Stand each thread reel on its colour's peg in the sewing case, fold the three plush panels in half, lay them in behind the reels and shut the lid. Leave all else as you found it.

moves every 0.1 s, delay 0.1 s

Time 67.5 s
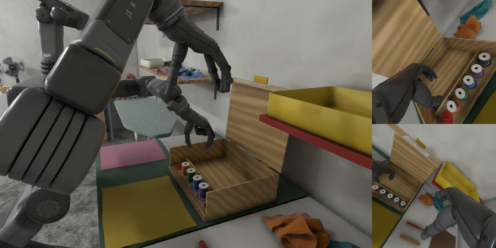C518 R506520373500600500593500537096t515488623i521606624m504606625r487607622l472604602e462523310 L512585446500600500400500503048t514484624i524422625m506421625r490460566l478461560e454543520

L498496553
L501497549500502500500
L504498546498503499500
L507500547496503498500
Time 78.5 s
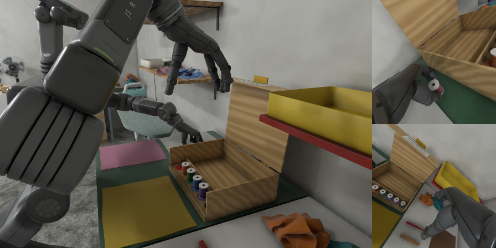C518 R506520373500600500593500537096t515488623i521606624m504606625r487607622l472604602e462523310 L509613492511596474402514513025t515474624i524434625m506434625r490457556l478458551e415569553

hold
Lt500493498i499503499m500503499
Lt500498500i500501500m500501500
Lt500501500i500499500m500499500
Lt500501500i500499500m500499500
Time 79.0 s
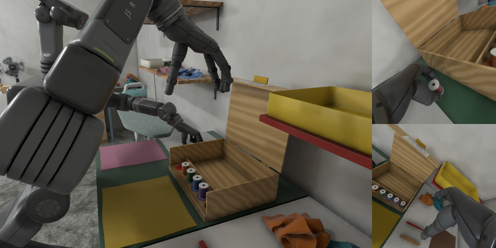C518 R506520373500600500593500537096t515488623i521606624m504606625r487607622l472604602e462523310 L509613492511596474402514513026t515474624i524434625m506433625r490457556l478458551e415569553

Lt500502500i500498500m500498500
Lt500502500i500497500m500497500
Lt500506500i500493500m500493500r500501502l500501501
Lt500509500i500490500m500490500r501504504l500500503
Li499492500r500501505l500501504
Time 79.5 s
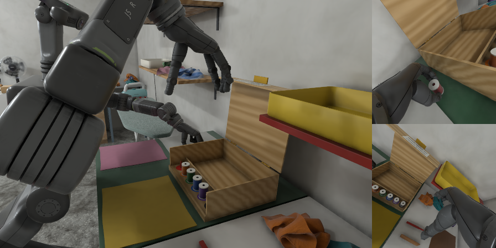C518 R506520373500600500593500537096t515488623i521606624m504606625r487607622l472604602e462523310 L509613492511596474402514513034t515478625i525429626m506429625r490457556l478458551e415569553

Lm500496500r500501503
Lr500499504l501503504
Ll501502503
Lr500499503l501501503
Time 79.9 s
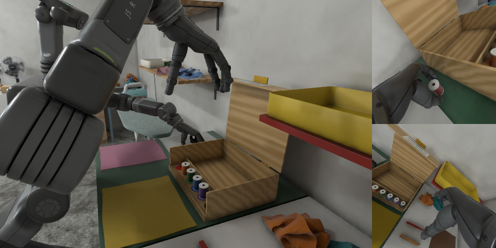C518 R506520373500600500593500537096t515488623i521606624m504606625r487607622l472604602e462523310 L509613492511596474402514513049t515485625i524421625m506421625r490459561l478460556e415569553

Lr500500502
Ll500500502
Lr500501501l500500501
Lr500501501
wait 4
Rr500497501
Ri501500500m501500500r500476499l501488505
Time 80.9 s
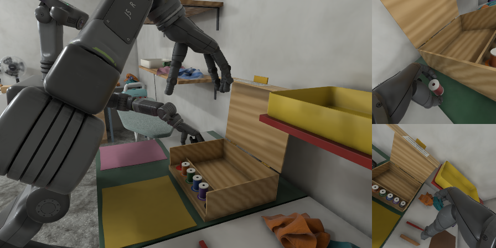C518 R506520373500600500593500537096t515488623i521606624m504606625r487607622l472604602e462523310 L509613492511596474402514513049t515485625i524421625m506421625r490460566l478461560e415569553

Ri502500500m502500500r501442481l505457504
Ri502500500r502441455l507438480
Rr503464451l505452456
Rl503480459
